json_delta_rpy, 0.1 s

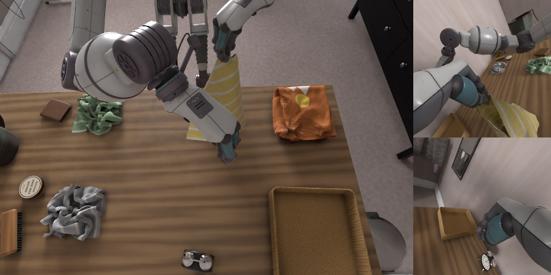R 812 206 1163, 18 18 -97, 68 68 26, 0, tips 20 52 152, 31 65 155, 6 63 154. L 533 212 1163, 18 -18 -97, -69 67 -26, 0, tips 22 -48 154, 30 -64 155, 11 -62 155. Base. Camera 1000 196 1641, -41 -6 -91, -1 100 -6

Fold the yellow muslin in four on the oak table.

{}
